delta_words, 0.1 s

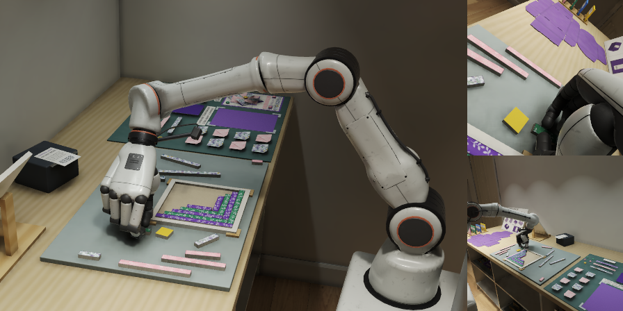R -162 766 1185, 1 100 0, -20 0 -98, 0, tips 24 49 155, 26 80 157, 9 62 104, -14 57 93, -30 55 84. Base. Camera 782, 2 43 90, 100 -6 0

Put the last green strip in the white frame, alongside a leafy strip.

R up 1t501506497i501494497m500500495r500500496l501501496 B500500500
